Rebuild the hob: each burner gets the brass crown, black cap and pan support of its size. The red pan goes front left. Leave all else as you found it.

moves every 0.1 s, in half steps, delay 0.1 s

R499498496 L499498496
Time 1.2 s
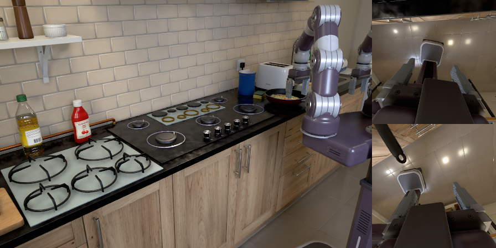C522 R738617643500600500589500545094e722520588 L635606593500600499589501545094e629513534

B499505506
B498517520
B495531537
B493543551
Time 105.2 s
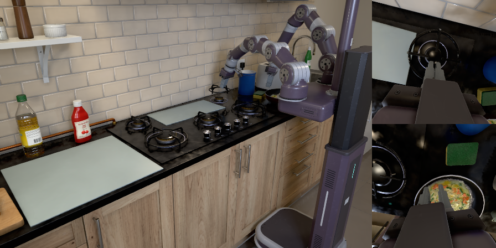C522 R634625715484598508546500589024e664512675 L559627719475593528575500567006e595549641

hold
hold
hold
hold
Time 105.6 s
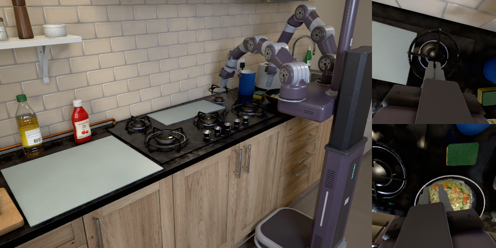C522 R633625715484598508546500589024e664512675 L559627719475593528575500567006e595549641

hold
hold
hold
hold
L501520496
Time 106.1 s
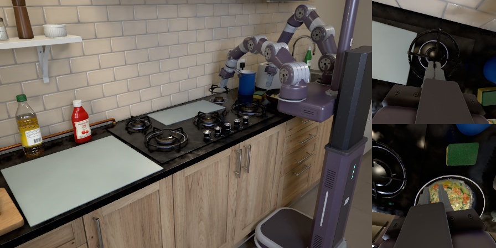C522 R633625715484598508546500589024e664512675 L559627719475593528575500567006e595549641

L501544496500502500500
L499560496
L499560496502502501500
L501540496
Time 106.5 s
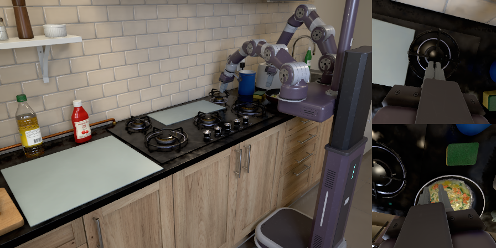C522 R633625715484598508546500589024e664512675 L559637719476593527575500566006e594555643

L501518498500500500518
L501502498
hold
hold
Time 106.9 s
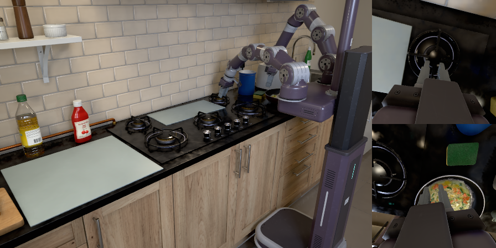C522 R634625715484598508546500589024e664512675 L559643719475593528575500566024e594559643

R501498498 L499498496
R506498490499504498500 L501484496
R513498478498510499500 L505470495500504500500
R524496458497516495500 L514460492498516501500
